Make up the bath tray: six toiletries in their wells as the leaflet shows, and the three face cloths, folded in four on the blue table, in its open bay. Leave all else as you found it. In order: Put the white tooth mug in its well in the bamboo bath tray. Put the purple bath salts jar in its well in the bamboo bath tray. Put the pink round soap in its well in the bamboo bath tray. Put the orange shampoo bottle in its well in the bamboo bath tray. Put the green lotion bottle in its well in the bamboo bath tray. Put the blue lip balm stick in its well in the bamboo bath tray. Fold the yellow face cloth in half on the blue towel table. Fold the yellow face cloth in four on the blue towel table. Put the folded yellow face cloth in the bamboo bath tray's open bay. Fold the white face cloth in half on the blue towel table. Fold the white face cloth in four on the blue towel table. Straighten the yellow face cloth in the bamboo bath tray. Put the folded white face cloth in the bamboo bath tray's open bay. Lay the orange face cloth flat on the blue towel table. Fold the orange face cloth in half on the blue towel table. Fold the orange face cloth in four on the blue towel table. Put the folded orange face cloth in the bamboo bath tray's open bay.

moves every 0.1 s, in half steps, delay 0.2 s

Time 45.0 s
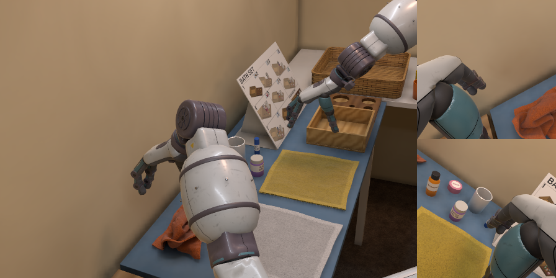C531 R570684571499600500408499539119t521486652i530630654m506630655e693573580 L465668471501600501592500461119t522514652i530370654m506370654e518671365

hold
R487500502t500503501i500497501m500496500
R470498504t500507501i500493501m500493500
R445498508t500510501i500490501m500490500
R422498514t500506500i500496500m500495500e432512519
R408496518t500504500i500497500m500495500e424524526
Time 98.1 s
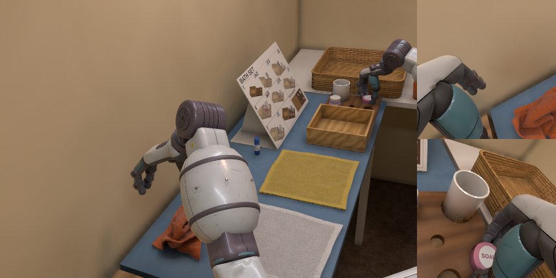C531 R649716678500600500471500596045t521524653i530589654m506590654e742690580 L465668471501600501592500461119t522514652i530370654m506370654e518671365

Rt500499500i500501500m500501500
Rt500498500i500503500m500503500
Rt500494500i500508500m500506500
Rm500506500
Rt500497500
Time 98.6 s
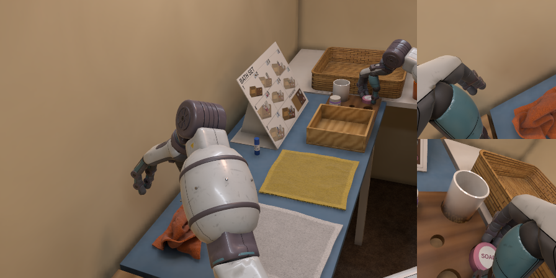C531 R649716678500600500471500596049t521522653i530591654m505592654e742690580 L465668471501600501592500461119t522514652i530370654m506370654e518671365

hold
hold
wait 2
R501480498
R501454498t500501500
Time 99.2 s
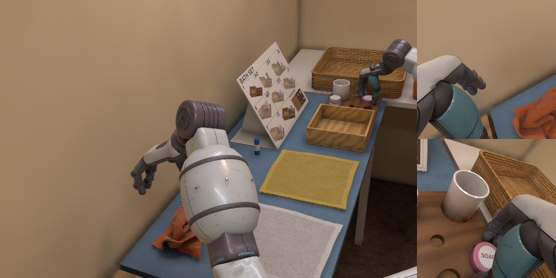C531 R649716678500600500471500596060t521517653i530598654m505598654e742690580 L465668471501600501592500461119t522514652i530370654m506370654e518671365

R500422500
R497404498
R489396487
R476404473500498500500
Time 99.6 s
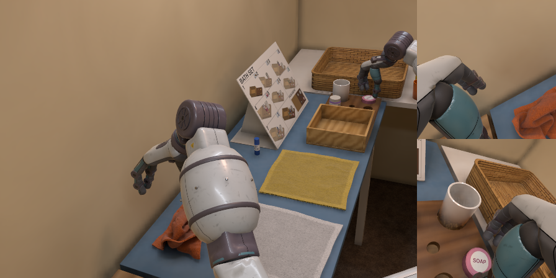C531 R649703678500600500471500596060t521518653i530598654m505598654e740687583 L465668471501600501592500461119t522514652i530370654m506370654e518671365

R463432455500492500500e491474516
R451460441500484500500
R441486429498480499500
R434496422498480499500
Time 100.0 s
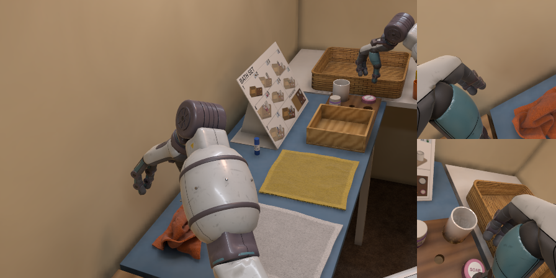C531 R644689671500600501467499595060t521518653i530598654m505598654e738683586 L465668471501600501592500461119t522514652i530370654m506370654e518672365

R430500416498482499500
R428500415500482500500
R428500415500482500500e492486510
R430500416497482501500e488478514
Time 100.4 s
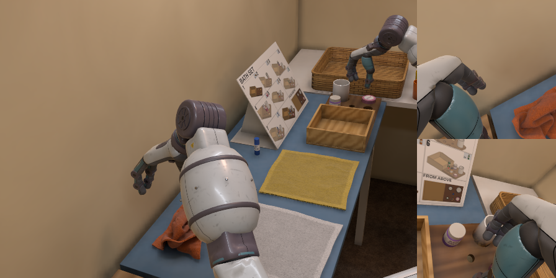C531 R629687653500600501454500589060t521518653i530598654m505598654e737682587 L465668471501600501592500461119t522514652i530370654m506370654e518672365

R430500416497482501500e487476516
R430500416497480501500e483474518
R430500416499480502500
R430500416499482502500
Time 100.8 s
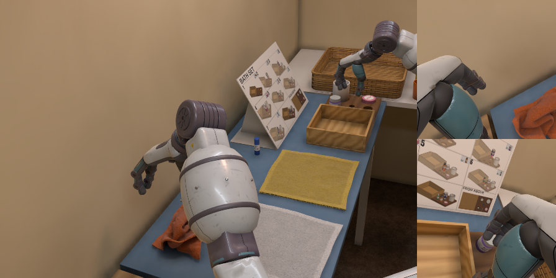C531 R615687636500600501443500582060t521518653i530598654m505598654e734677590 L465668471501600501592500461119t522514652i530370654m506370654e518672365

R430498416499482502500
R430498416498482499500
R429498417498482499500
R428500416497482501500
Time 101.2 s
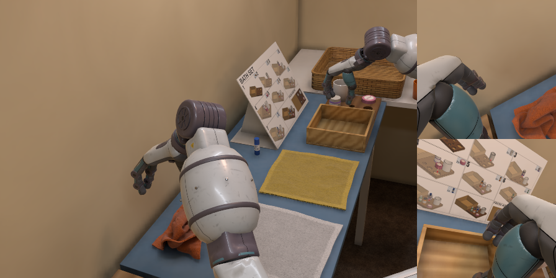C531 R601687619501600501433500574060t521518653i530598654m505598654e728669595 L465668471501600501592500461119t522514652i530370654m506370654e518672365

R430500416499482502500
R430498416499482502500
R430498416499480502500
R428498416499480502500
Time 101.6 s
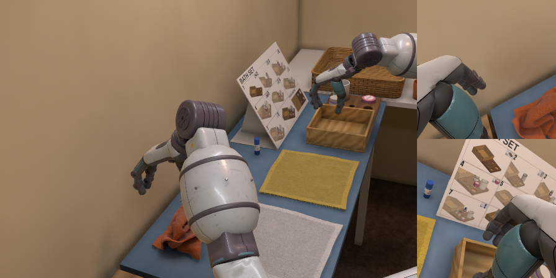C531 R587687602501600501424500565060t521518653i530598654m505598654e719657601 L465668471501600500592500461119t522514652i530370654m506370654e518672365

R426500420499482502500
R422498422497484501500
R417498427497486501500e410412514
R412498433499490502500
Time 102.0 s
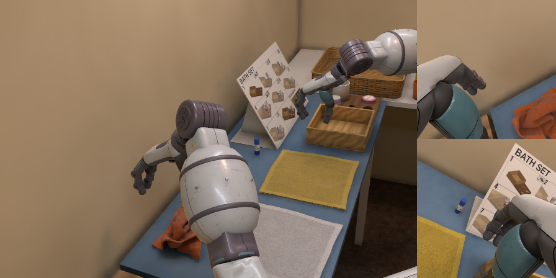C531 R572687586501600501417500555060t521518653i530598654m505598654e704639605 L465668471501600500592500461119t522514652i530370654m506370654e518672365

R409502438499494502500
R407500441499494502500
R405500440499492502500e390432492
R405498440499492502500e390442487
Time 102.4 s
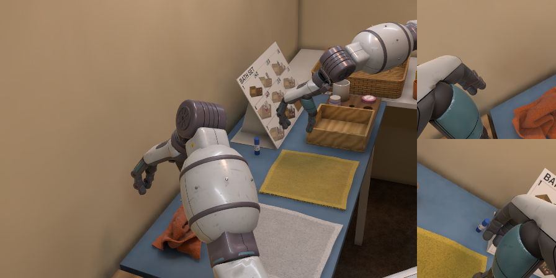C531 R554687573501600500414501550060t521518653i530598654m505598654e683621606 L465668471501600500592500461119t522514652i530370654m506370654e518672365

R407498441499494502500e387452481
R407498441499494502500
R405500440499492502500
R405500440501492503500
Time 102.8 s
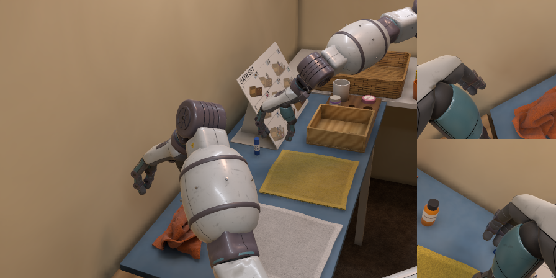C531 R538686562501600500412501547060t521518653i530598654m505598654e665612603 L465668471501600500592500461119t522514652i530370654m506370654e518671365

R407500441501492503500
R408500442499494502500e400486465
R410510443499494502500
R417522447499494502500
